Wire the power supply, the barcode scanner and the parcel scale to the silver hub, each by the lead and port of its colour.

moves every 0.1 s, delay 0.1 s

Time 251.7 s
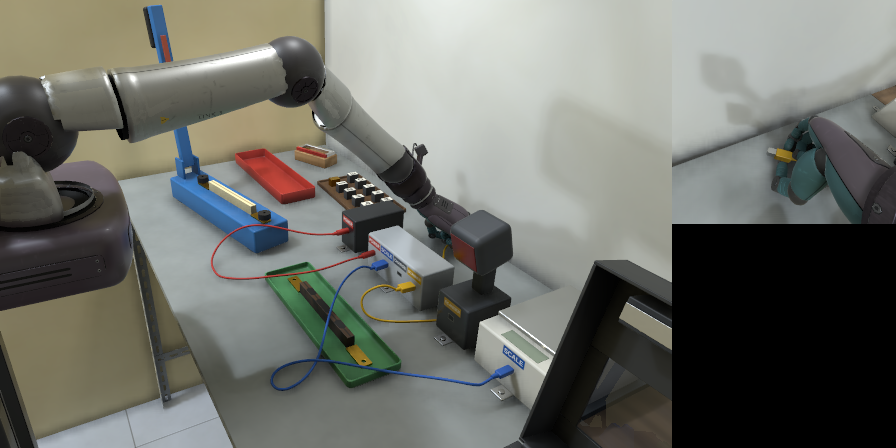C526 R564639515512595528593499464010t517530606i518565608m506544574r490540566l479539560e484536453

R494490500497494489500
R493495501496492486500
R494498501496492486500
R494500501496494487500
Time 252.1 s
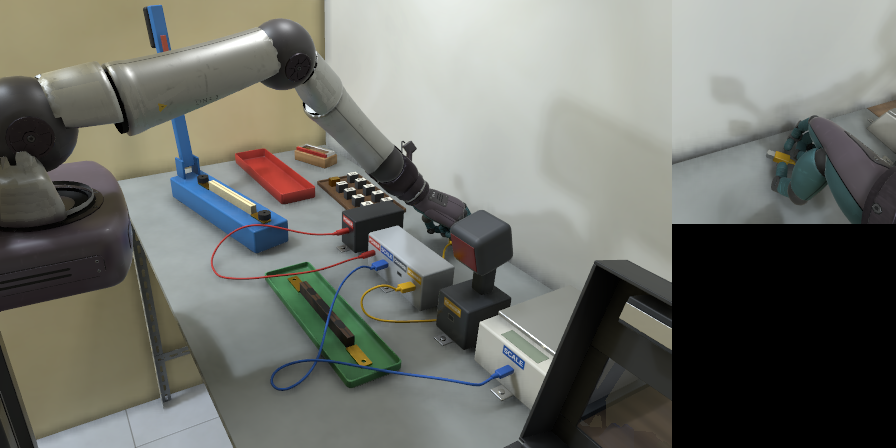C526 R563637516524594526595483472010t517530606i518565608m506544574r490540566l479539560e480531458

R496505500498496491500
R497509498
R498509497
hold
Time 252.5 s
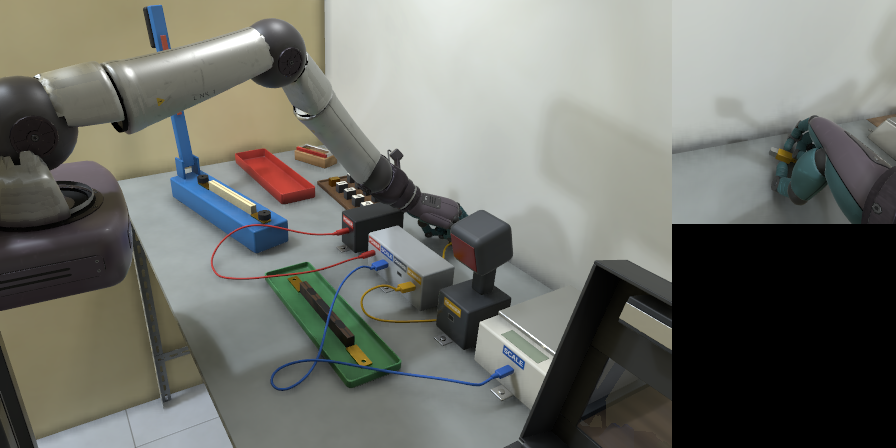C526 R563639516529592525594478474009t517530606i518564607m506544574r490540566l479539560e478533461

R500501497
R502501497
R504501497
R504501496i499500501
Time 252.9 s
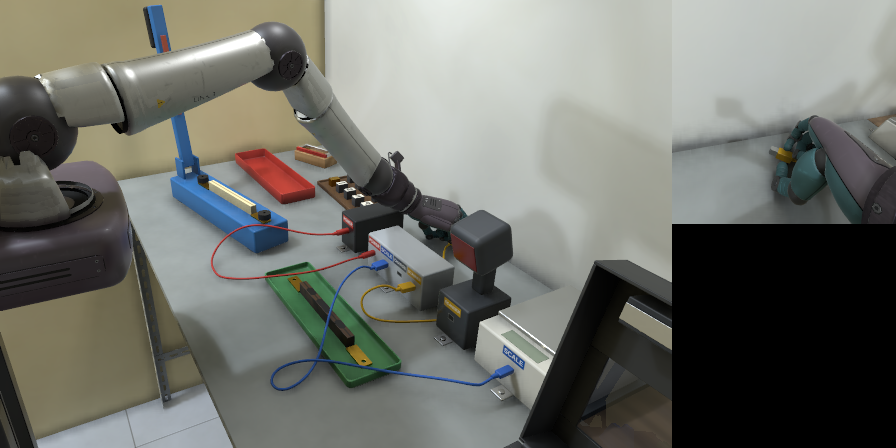C526 R564639516529592525594477474009t517530606i518564607m506544574r490540566l479539560e478534461

R503502496
R501503497
R500503497
hold
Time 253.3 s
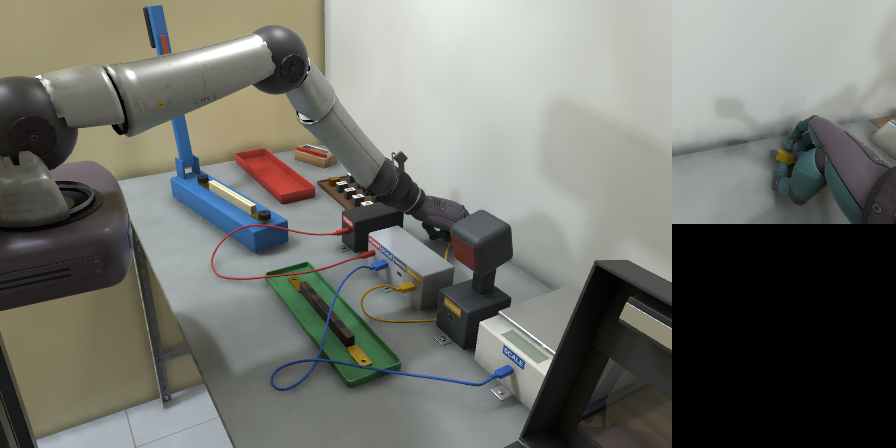C526 R565639516529592525594477474009t517530606i518564608m506544574r490540566l479539560e479535461

hold
hold
hold
hold
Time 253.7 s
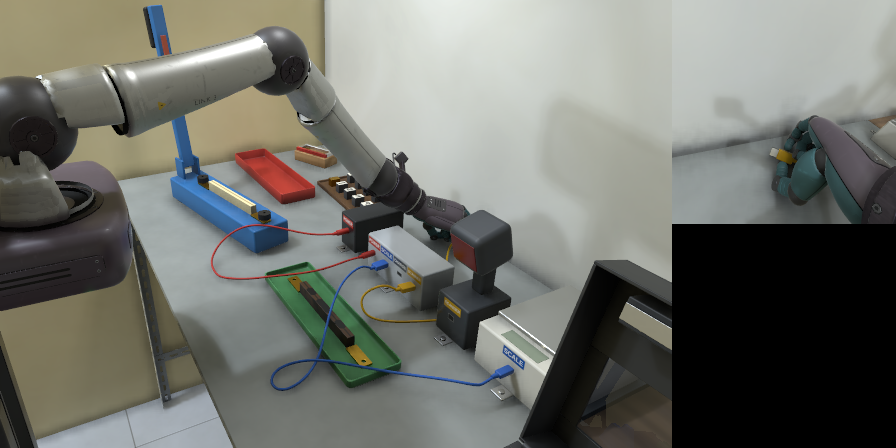C526 R565639516529592525594477474009t517530606i517565608m506544574r490540566l479539560e479535461

R497502497500500499500
R498503497499500498500i500499501
R498503497499500496500
R499502498499500496500i500499500
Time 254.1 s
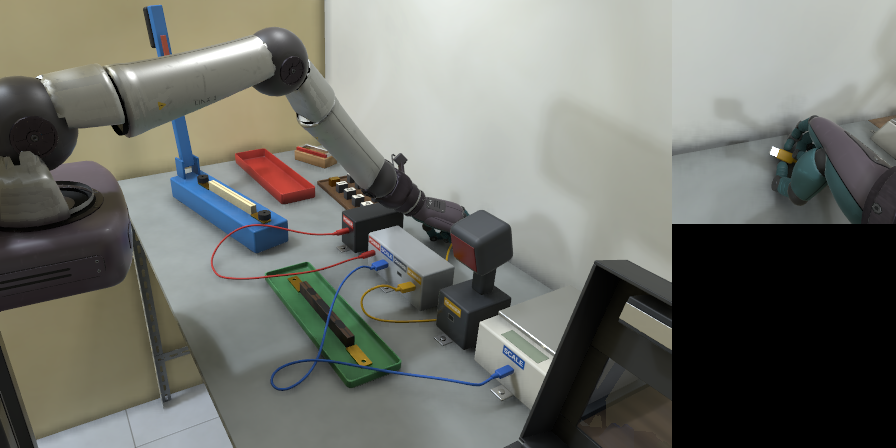C526 R566640515531592524593475474009t517530606i517564609m506544574r490540566l479539560e478536461

hold
R498500498500500498500i500500499
hold
hold
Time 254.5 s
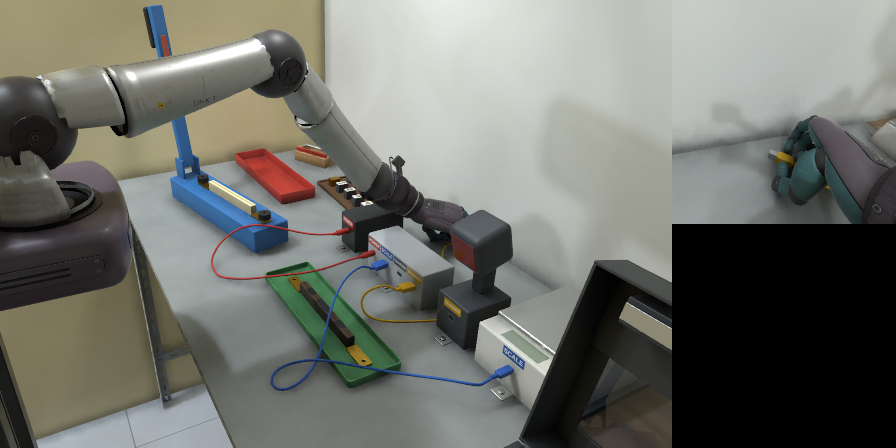C526 R566640515533591524593473474009t517530606i518564608m506544574r490540566l479539560e478536462

hold
R497495498
R496491498499499499500t501499501
R492489499498496499500
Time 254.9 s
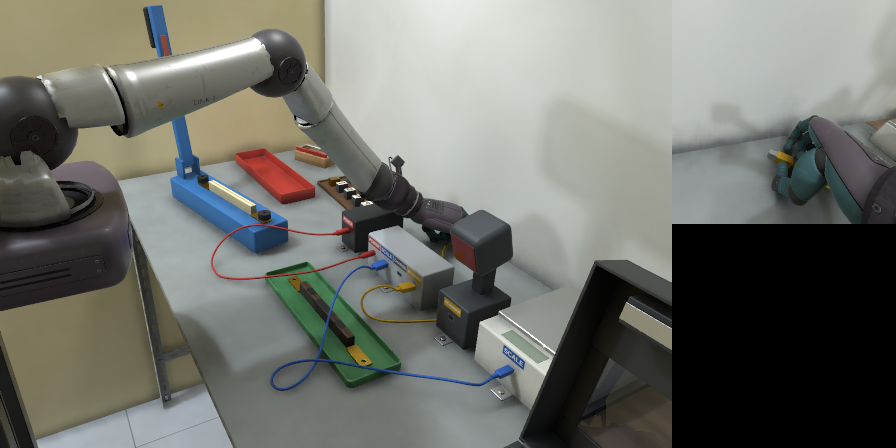C526 R565639515533591524593472475009t518530607i518564608m506544574r490540566l479539560e477535462

R488491499498493499500
R489500499498493500500
R492507498t499500500
R496509498t499500499
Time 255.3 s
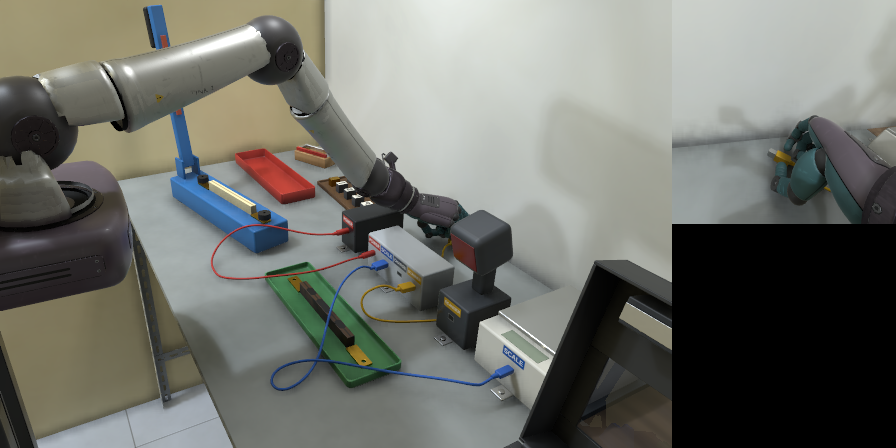C526 R562638516532592524594472482010t518529607i518564608m506544574r490540566l479539560e477532463

R498506497
R501501497
R503501496
R504501496
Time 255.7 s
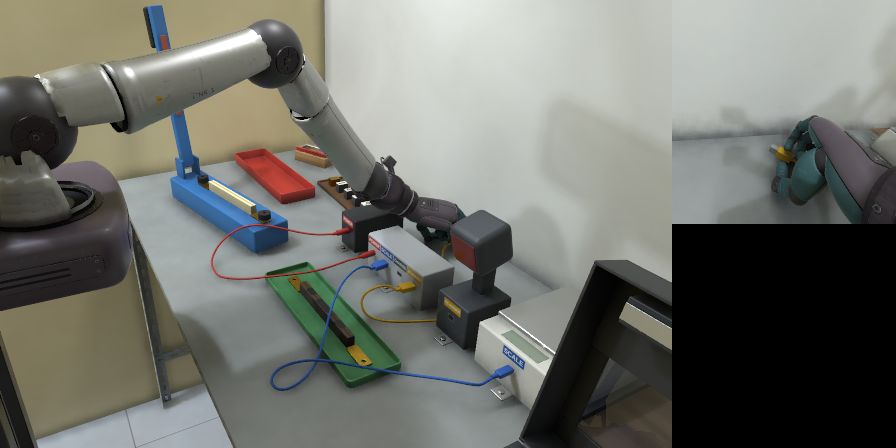C526 R563639516532592524594472482009t517530606i518564607m506544574r490540566l479539560e477533463

R504501496
R503502496
hold
R500503497i500501501
